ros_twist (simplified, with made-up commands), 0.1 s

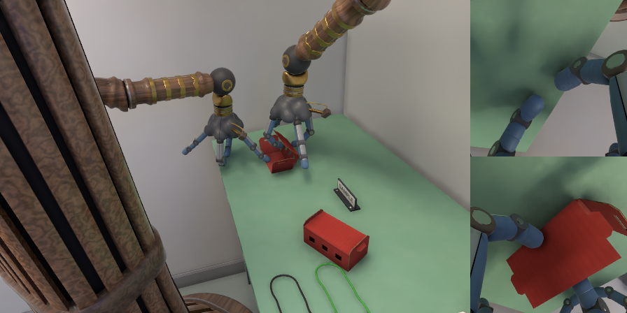R 536 -150 51, -9 11 -99, -69 71 14, 25, tips 0 -22 163, 145 0 159, 0 22 163, -144 0 159. L 443 45 11, -4 11 -99, -93 -37 -1, 25, tips 0 23 163, 146 0 158, 0 -22 163, -146 0 157. Base. Camera -263 -547 576, 68 52 -52, 54 -83 -13

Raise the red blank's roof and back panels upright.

right_twist: {linear: {x: -0.047, y: 0.040, z: 0.011}, angular: {x: 0.00, y: 0.00, z: 0.00}}
right_gripper: {position: 0.024}
right_thumb: {thumb_x: 0.000, thumb_y: 0.000, thumb_z: 0.000}
right_index: {index_x: 0.000, index_y: 0.000, index_z: 0.000}
right_middle: {middle_x: 0.000, middle_y: 0.000, middle_z: 0.000}
right_ring: {ring_x: 0.000, ring_y: 0.000, ring_z: 0.000}
left_twist: {linear: {x: 0.000, y: 0.000, z: 0.000}, angular: {x: 0.00, y: 0.00, z: 0.00}}
left_gripper: {position: 0.025}
left_thumb: {thumb_x: 0.000, thumb_y: 0.000, thumb_z: 0.000}
left_index: {index_x: 0.014, index_y: 0.000, index_z: -0.014}
left_middle: {middle_x: 0.000, middle_y: 0.000, middle_z: 0.000}
left_ring: {ring_x: 0.000, ring_y: 0.000, ring_z: 0.000}
cmd_vel: {linear: {x: 0.000, y: 0.000}, angular: {z: 0.00}}
